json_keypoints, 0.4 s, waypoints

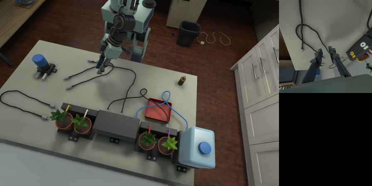R 435 56 95, 33 -38 -87, 76 65 1, 27. Base. Camera 790 371 703, -45 -10 -89, -37 93 8
{"arm": {"points": [394.8, 100.8, 198.6, 416.7, 40.1, 94.7, 452.6, 71.2, 95.0]}, "base": [0.0, 0.0, 0.000]}

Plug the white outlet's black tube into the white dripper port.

{"arm": {"points": [357.3, 22.7, 191.4, 346.7, -42.0, 87.8, 395.8, -29.8, 87.5]}, "base": [0.1, 0.0, 0.000]}
